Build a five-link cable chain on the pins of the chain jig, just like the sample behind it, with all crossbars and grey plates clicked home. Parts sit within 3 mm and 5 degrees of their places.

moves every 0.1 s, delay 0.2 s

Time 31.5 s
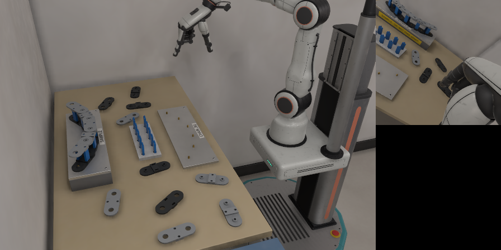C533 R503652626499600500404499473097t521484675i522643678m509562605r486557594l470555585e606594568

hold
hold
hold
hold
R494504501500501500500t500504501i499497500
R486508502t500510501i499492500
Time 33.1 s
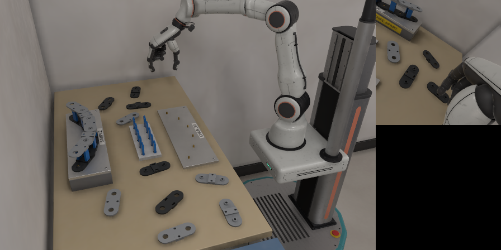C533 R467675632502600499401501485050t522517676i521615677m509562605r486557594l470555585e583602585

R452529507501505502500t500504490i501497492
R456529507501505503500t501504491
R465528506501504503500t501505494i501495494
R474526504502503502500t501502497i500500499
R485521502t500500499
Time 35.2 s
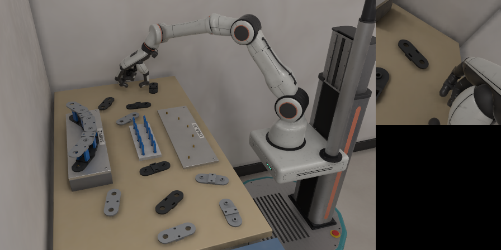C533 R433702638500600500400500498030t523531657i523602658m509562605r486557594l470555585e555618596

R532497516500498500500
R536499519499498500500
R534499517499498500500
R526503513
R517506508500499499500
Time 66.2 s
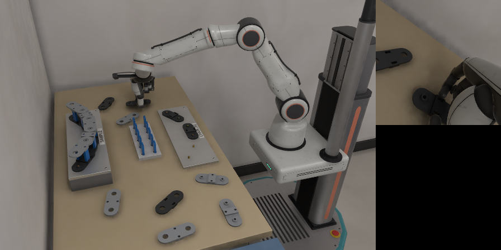C533 R443706605500600500478500598023t524535654i524596656m509563589r486560580l469559572e555613571

R506466493
R512461482500496500500
R521465468500489500500
R529477457500483500500
R534491451500481500500
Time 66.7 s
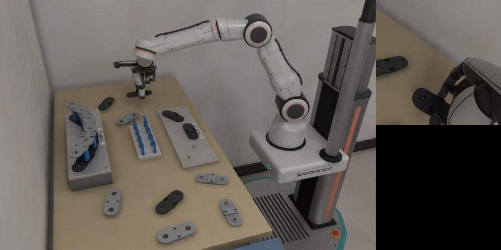C533 R446690599499600500474500596023t524535654i524596656m509564589r486560580l469559572e560610570

R535502449500481500500
R534506449500482500500
R535507448500482499500
R535507449499482499500
R535508449499482500500
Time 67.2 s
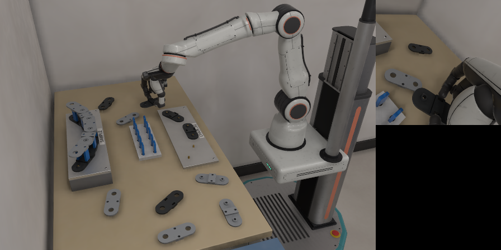C533 R464688572498600502442497581023t524535654i524596656m509564589r486560580l469559572e585600566

R535508449499482500500
R534507449499483499500
R534507450498483499500
R535508449498481499500
R533508450499481499500
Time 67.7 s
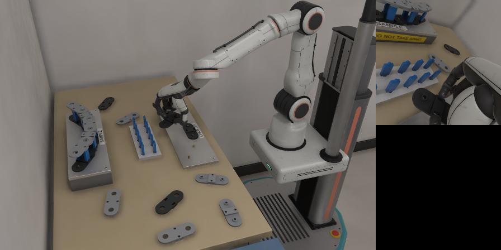C533 R483692543497600503418496557023t524535654i524596656m509564589r486560580l469559572e602598569

R530511454499483499500
R526515461498485499500
R518517473498490498500
R510517485
R504514494
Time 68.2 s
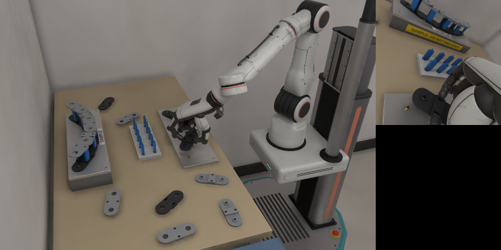C533 R499699519496600502404495529023t524535654i524596656m509564589r486560580l469559572e609598574

hold
R500500500
hold
hold
hold
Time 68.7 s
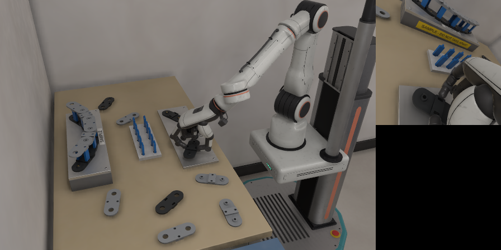C533 R501704516497600501404497527023t524535654i524596656m509564589r486560580l469559572e608598573

hold
R499500501
hold
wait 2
R500502501500499501500
R500505502499499501500
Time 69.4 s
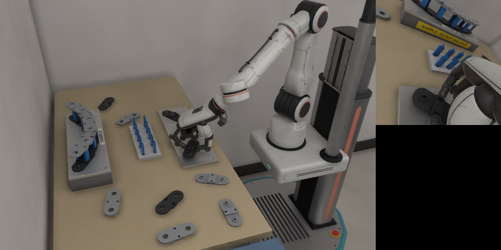C533 R501704516497600501404497527023t524535654i524596656m509564589r486560580l469559572e607598572

R500506502
R500505501
R501506501
R501505501
R500503501
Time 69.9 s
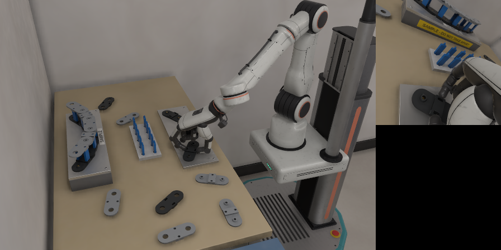C533 R501706516496600500404497526023t524535654i524595656m509564589r486560580l469559572e607598572

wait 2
Rt500503500i500497499
Rt500500501i500499500
Rt500499500i500501500
Rt500498500i500502500
Rt500497500i500502500
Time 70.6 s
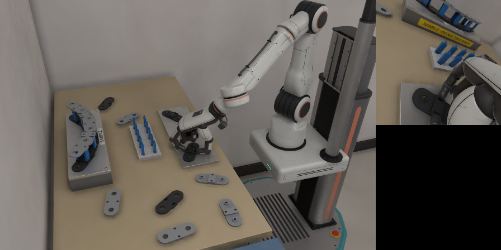C533 R501707516497600500404497526024t524535654i524596656m509564589r486560580l469559572e607598572

Rt500497501i500503500
Rt497495503i499504500
Ri499505500
Rt497495503i500502500
Rt497495503
R501502501t498495503r501500500l499500500
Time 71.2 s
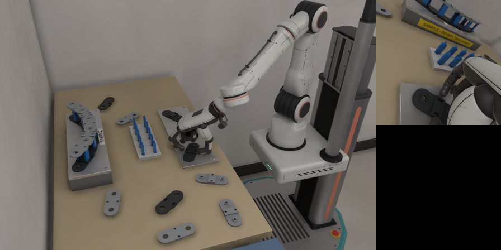C533 R500707516497600500404497526030t522531655i523602656m509564589r486560580l469559572e607598572

Rt498495503i500499500
R501499501t499495503
R501492501t500495504
R499487495500501500500
R496484483500503500500t503502499i500501502m500499505r499499502l501500502
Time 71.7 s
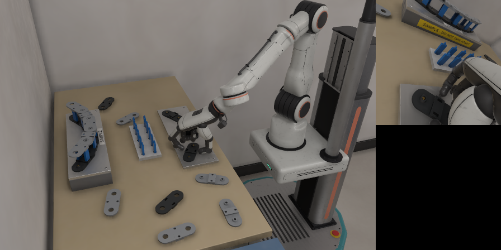C533 R501706516497600500404497526033t520528658i524601656m509564589r487560580l468559572e607598572

R492487468500505500500t502504497i499501502m500498510r500496505l502496504
R488492456500508500500t502504497m500497511r499498509l501499505
R486496448500509499500t501503498m500500509r500499506l501498507
R485497445500510499500m500501506r500500504l501499506
R485497446499510499500m500501504r500500503l501499505
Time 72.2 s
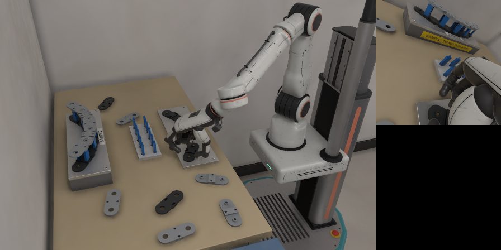C533 R497700500497600500407497536030t523530657i523602658m509561600r486557587l469557577e600598565

R486497447499509499500m500500503r500500503l501499503
R486497447499509500500r500500503l500500503
R486498447499510500500r500500503
R487502453499509499500
R489507461498507499500l501500500
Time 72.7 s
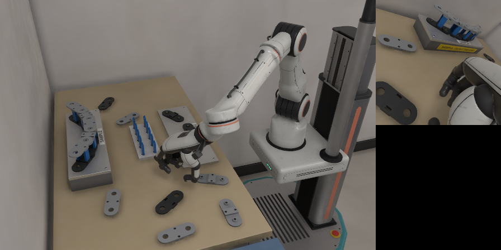C533 R489699470499600501416498553030t523531656i523602658m509562605r486557592l470555584e581607539

R492511474498504500500
R496512486
R499509495
R500503500
R500500502
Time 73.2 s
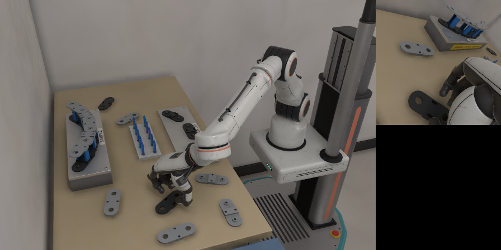C533 R484704453500600500421500561030t523531656i523602658m509562605r486558593l470555585e571620521

hold
hold
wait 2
R501498502
hold
hold
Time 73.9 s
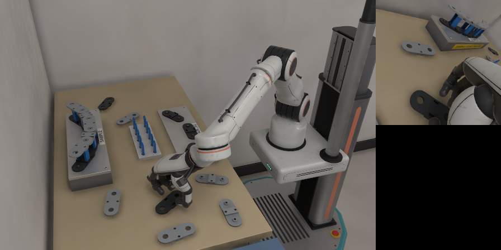C533 R484705453500600499421500561030t523531656i523602658m509562605r486558593l470555585e571620521

hold
R500503501
R500506500
R500508501
R500508501
R500508501
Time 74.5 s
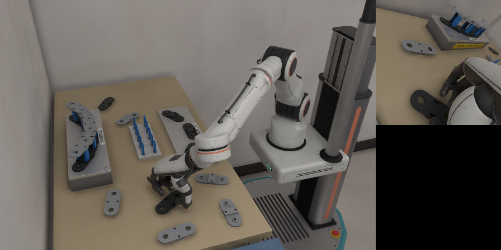C533 R484706453500600499421500561030t523531656i523602658m509562605r486558593l470555585e571621521

R501507501500501500500
hold
hold
hold
Rt501505498i501495499
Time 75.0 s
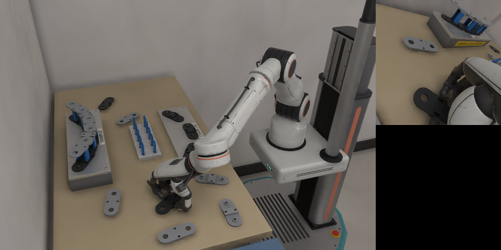C533 R484709453499600500421500562029t523531656i523602658m509562605r486558593l470555585e571622520

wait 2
R501501501t500501500i500499500
Rt500502499i500498499m500500499
Rt500505499i500496499m500500496r500500497l500501497
Rt501506498i501494498m500499495r500500496l501500496
Rm500500495r500500496l501501496
R501498501m500500495r500500496l501501496
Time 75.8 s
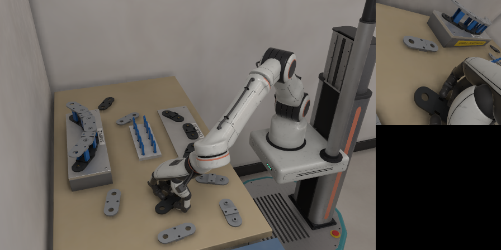C533 R484710453500600500421500562022t524536654i524597656m509562603r486558592l470556583e570622520

R501493501t500505499m500500496r500500496
R501489501m500500496r500501496l500501497
R501487501m500500496r500501496l500501497
R500490501m500500496r499501496l500501497
Rm500500496r499501496l500501497
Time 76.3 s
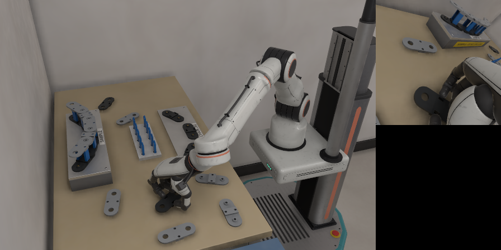C533 R484707453500600500421500562022t524536654i524597655m509562596r486558585l470557577e571621520

Rm500501496r499501497l500501497
R501499501
Rm500502498r500502498l500501498
R501496504500499500500
R501493510500497500500
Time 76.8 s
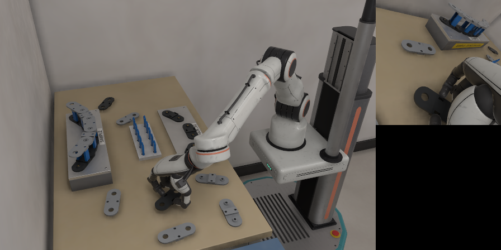C533 R484706453500600500421500562022t524536654i524597655m509563590r486559581l469559573e571621521

R502491520500494500500
R503492533500490500500
R504493544500487500500
R505493553500484500500
R506493558500482500500
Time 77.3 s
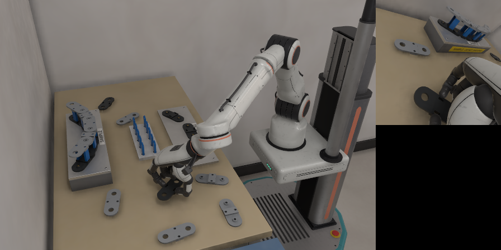C533 R485703464500600500414500552023t524536654i524597655m509564589r486560580l469560572e575614529

R506493561500482500500
R505493561500482500500
R505493561500482500500
R505493559500482500500
R505493559500483500500
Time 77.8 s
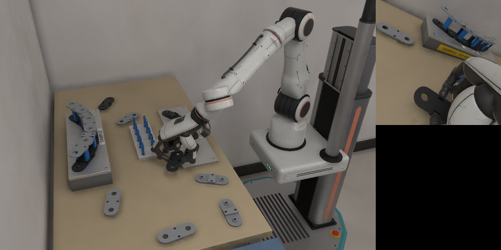C533 R487700496500600500402500519023t524536654i524597655m509564589r486560580l469560572e591600557

R505494553501485500500
R504495546501487500500
R503495540501488500500
R503496538501489499500
R503497536501490499500
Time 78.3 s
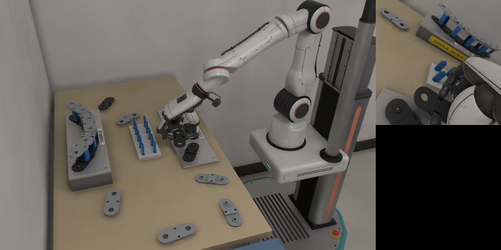C533 R489697525500600499401500488023t524536654i524597655m509564589r486560580l469560572e610598572

R503496535500490500500
R503496535500489500500
R503498534501488499500
R503500534501488499500
R502501533501488499500
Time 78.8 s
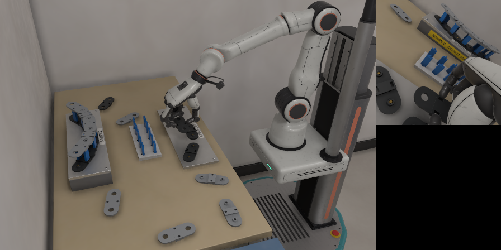C533 R491695544500600500405500468023t524536654i524597655m509564589r486560580l469560572e618599572

R502504533500487500500
R503511532500490500500
R503518530501493499500
R502520519
R501517508
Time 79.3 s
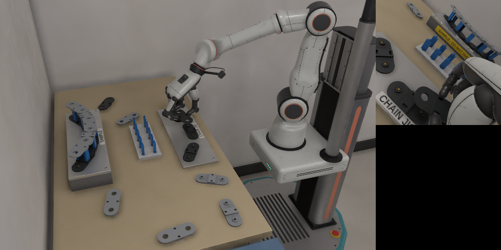C533 R492698562500600500414500448023t524536654i524597655m509564589r486560580l469560572e614599568

R501510502
R500503501
hold
hold
hold
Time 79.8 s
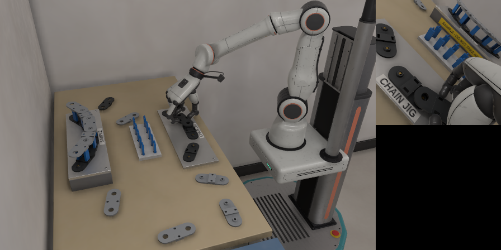C533 R493705566501600500415501447023t524536654i524597655m509564589r486560580l469560572e610598569

hold
R500500499
hold
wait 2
R500502500499499500500
R500505500
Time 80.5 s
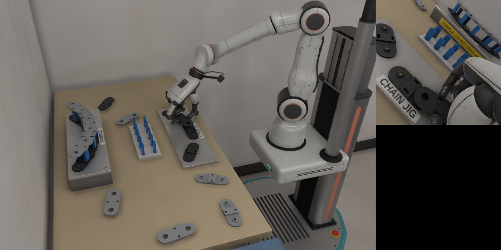C533 R493705566501600501415501447023t524536654i524597655m509564589r486560580l469560572e610598569

R500506500
R500505500
R500503500
hold
Rt500506498i500496500
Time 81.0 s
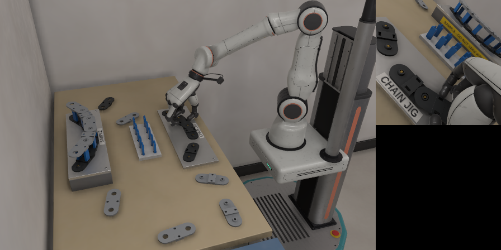C533 R492707566501600500416501446023t524536654i524597655m509564589r486560580l469560572e608598569

hold
Rt500504499i500497500
Rt500501500i500499500
Rt500499500i500500499
Rt500499500i500501500
Rt500498500i500502500
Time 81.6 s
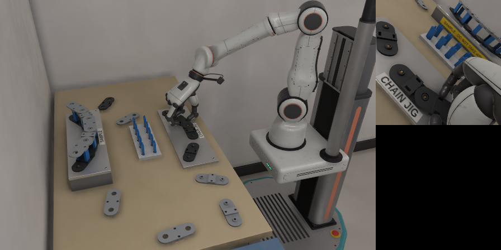C533 R492707566501600500416500446023t524536655i524597656m509564589r486560580l469560572e608598569

Rt500498500i500503501
Rt500497501i499504503
Ri499504504
Ri499505504
hold
Ri499506503
Ri498506503
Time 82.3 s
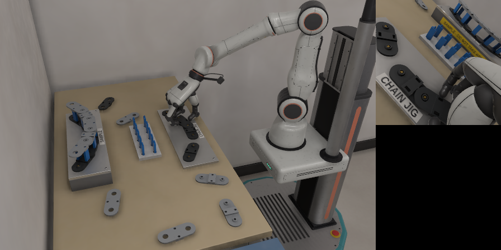C533 R492707566500600499416500446028t523532656i524599657m509564589r486560580l469560572e608598569

hold
Ri498506503
R500502501i499507503r501500500l499500500
R500495501i498507503
R498488501500501499500
R486485506500504500500t499500501i500501500m500500502r499499501l501499501
R473486513500507500500i501496498m500499508r499500505l501500502
R460492520500510500500m500499508r499498505l501498504
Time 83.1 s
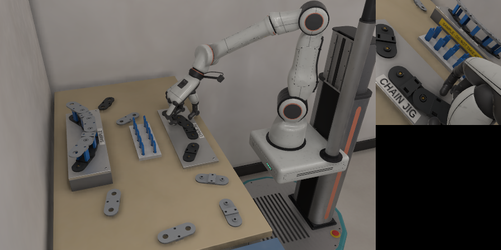C533 R492704566501600499415500447032t524531656i522606661m509564589r487561580l468560572e609598569

R451496524500513500500i501497498m500500509r500498510l502497508
R446497527501515501500t500499500i500499499m500500508l501498505
R446497527501515502500m500499507r500499506
R446497526501515502500r500500503l500500502
R446497526501515502500r500500503
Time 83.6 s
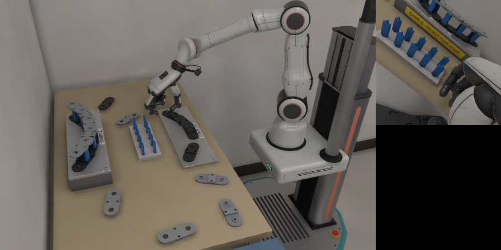C533 R469700577502600499406501465030t523531657i523602658m509563601r486558590l470556580e592599573

R446497526501515502500m500500501r500500502l500500502
R446496526501515503500l500500502
R446496526501514503500l501500502
R447496526502514502500
R446497527502515502500l501499502
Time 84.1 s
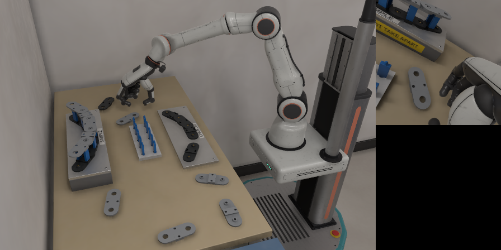C533 R439699591502600498400501493030t523531657i523602658m509562605r486557593l469556582e568606578

R448499525501515503500
R455504522501514503500
R464508517502511503500
R477512511502506502500
R488513506
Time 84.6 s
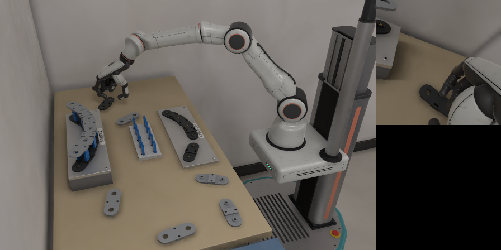C533 R413699604501600498401501517030t523531657i523602658m509562605r486557594l470555585e544623583

R497508502
hold
R501498499
hold
hold
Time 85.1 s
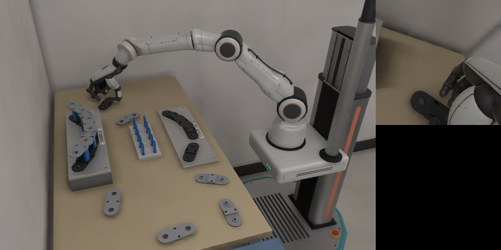C533 R404705608500600499403500525030t523531657i523602658m509562605r486557594l470555585e538629584

hold
R501498500
hold
R501498500
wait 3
R502504500
R503509500500501501500
R502512500
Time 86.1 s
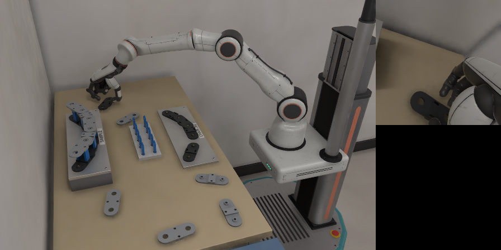C533 R404704608499600499403500525030t523531657i523602658m509562605r486557594l470555585e539629584

R501511500
R501507500
hold
Rt501503499i501498499
Rt501505499i501495499
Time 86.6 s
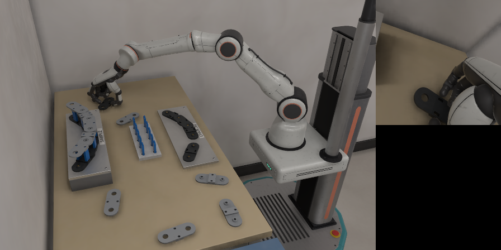C533 R404709609498600499403499526030t523531656i523602658m509562605r486557594l470555585e539629584

hold
Ri500495500
Rt500497501i500499500
Rt500499500i500498499m500500499r500500499l500500499
Rt500502499i501496498m500500496r500500496l500501497
Rt500505499i501495498m500499495l501501496
Rm500500495r500500496l501501496
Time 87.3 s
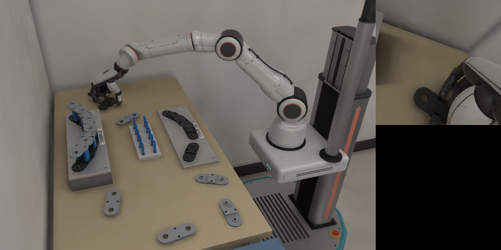C533 R404709609498600499403499526025t523533655i524597657m509562605r486557594l470555585e539629584

R501495500t501507498i501494499m500500495r500500496l501501496
R501491500m500500496r500500496
R501487500m500500496r500501496l500501497
R501488500i501493498m500500496r499501496l500501497
R501493500m500500496r499501496l500501497
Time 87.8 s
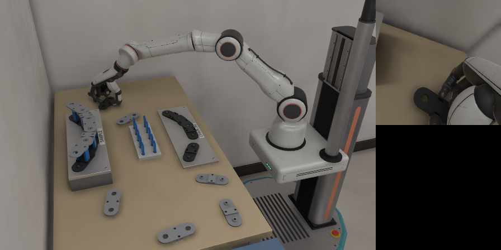C533 R404708609499600499403499526022t524535655i524595656m509562597r486557587l470557578e539629584

Rm500500496r499501496l500501497
Rm500501496r500501497l500501497
hold
R501497499m500502498r500502498
R501491499
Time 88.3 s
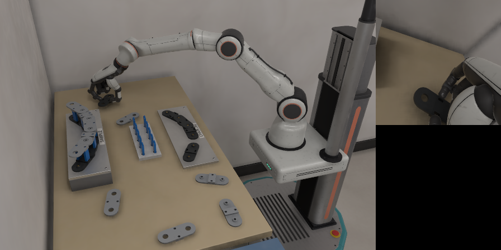C533 R405705609499600499403499526022t524535655i524595656m509562591r486559581l469559574e539628584

R503483498
R508474494
R515469488
R528470479500498500500
R538477472500496499500
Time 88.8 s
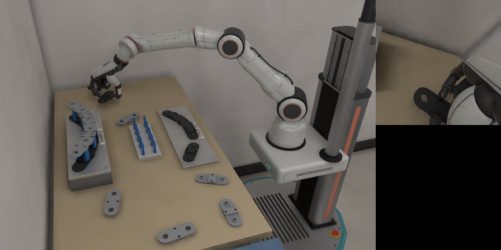C533 R406699608498600499403499526023t524535655i524595656m509564589r486560580l469559573e541626583

R544486467500496499500
R547494464500496499500
R548498464500496499500
R548499464500496499500
R548499464500496499500
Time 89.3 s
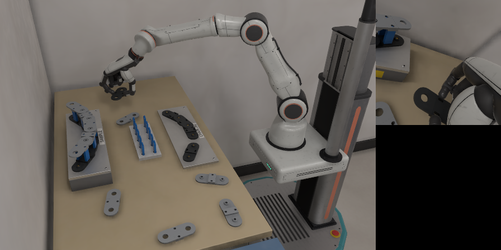C533 R426689592497600500402497520023t524535655i524595656m509564589r486560580l469559573e562609576

R548500463499496498500
R548500464499496498500
R549500463499496498500
R547499464500497498500
R548499464500497498500
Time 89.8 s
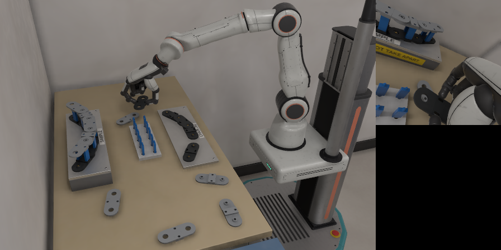C533 R452689572497600500401497513023t524535655i524595656m509564589r486560580l469559573e587600570

R548499464499496499500
R548500464499496499500
R548501463499496498500
R546502464499496498500
R545509466500495498500
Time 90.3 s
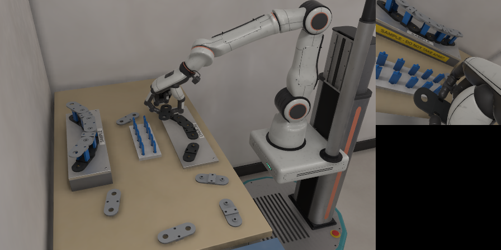C533 R478688552496600500400496507023t524535655i524595656m509564589r486560580l469559573e612598571

R542518468500495498500
R531526476
R519531485
R509527492
R504520497
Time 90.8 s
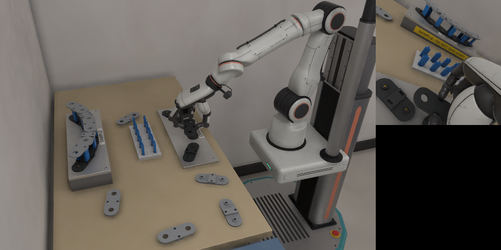C533 R500696535496600501400496500023t524535655i524595656m509564589r486560580l469559572e626601579

R501510499
R500503500
hold
hold
hold
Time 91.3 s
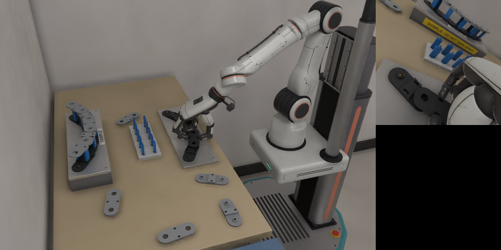C533 R503705533497600500400497500023t524535655i524595656m509564589r486560580l469559572e623600579

hold
R500500501
R499501501
hold
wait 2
R501502501499500500500
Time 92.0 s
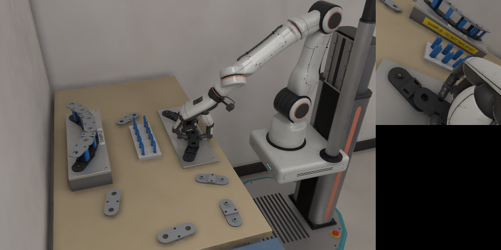C533 R502705533498600500400498500023t524535655i524595656m509564589r486560580l469559572e623600578

R501504501
R500506501
R500505501
R500503501
hold
hold
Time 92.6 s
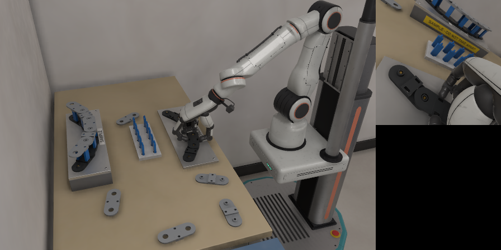C533 R503707533498600499400498500023t524535655i524595656m509564589r486560580l469559572e622600578

Rt500503499i500497499
Rt500501500i500499500
Rt500499500i500501500
Rt500498500i500502500
Rt500498500i500502500
Rt500497500i500503500
Rt497496503i499506502m500499506r500500504l501498503
Rt498496503i499507502m500499508r500498505l501496505
Rt497497504i498506503m500499508r500496506l500499506
Rt497497504m500500508r500498508l500499504
